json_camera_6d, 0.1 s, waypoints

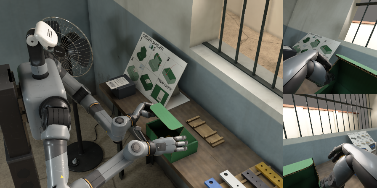R 152 207 1781, 49 2 87, 87 -12 -48, 63, tips 17 7 124, 27 87 125, 6 86 125, -16 86 121. L 76 91 2001, 92 19 34, 3 83 -55, 0, tips 18 -38 123, 24 -58 125, 6 -51 124, -13 -48 120. Base. Camera 1414, -1 -80 -61
{"right": {"position": [0.152, 0.207, 1.781], "rotation": [-0.093, -0.993, 0.073, 0.867, -0.116, -0.484], "gripper": 0.063, "thumb": [0.017, 0.007, 0.124], "index": [0.027, 0.087, 0.125], "middle": [0.006, 0.086, 0.125], "ring": [-0.016, 0.086, 0.121]}, "left": {"position": [0.076, 0.091, 2.001], "rotation": [0.386, -0.520, -0.762, 0.034, 0.833, -0.552], "gripper": 0.000, "thumb": [0.018, -0.038, 0.123], "index": [0.024, -0.058, 0.125], "middle": [0.006, -0.051, 0.124], "ring": [-0.013, -0.048, 0.120]}, "base": [0.000, 0.000, 0.000]}

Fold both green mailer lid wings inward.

{"right": {"position": [0.152, 0.180, 1.768], "rotation": [-0.104, -0.969, 0.224, 0.928, -0.176, -0.327], "gripper": 0.096, "thumb": [0.017, -0.013, 0.122], "index": [0.029, 0.104, 0.124], "middle": [0.006, 0.107, 0.124], "ring": [-0.018, 0.105, 0.121]}, "left": {"position": [0.078, 0.094, 2.003], "rotation": [0.396, -0.513, -0.762, 0.022, 0.834, -0.551], "gripper": 0.000, "thumb": [0.016, -0.050, 0.119], "index": [0.024, -0.044, 0.120], "middle": [0.006, -0.048, 0.122], "ring": [-0.013, -0.048, 0.120]}, "base": [0.000, 0.000, 0.000]}
